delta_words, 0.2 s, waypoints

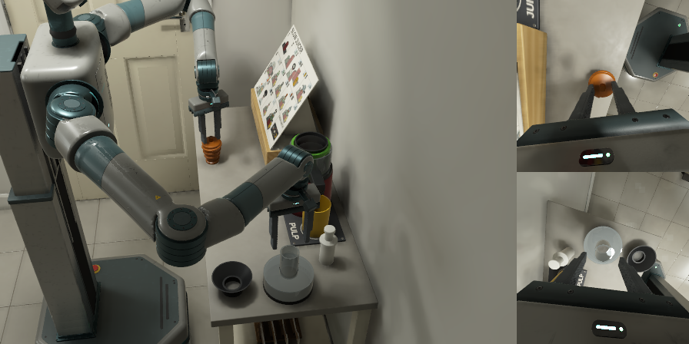R 87 1065 1026, 0 100 0, -96 0 -27, 78. L -163 1139 1591, 0 100 0, -86 0 -51, 42. Base. Camera 1242, 0 63 78, 100 0 0

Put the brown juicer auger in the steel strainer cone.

R right 0 L up 1 tipaway 0 close 40 B500501500
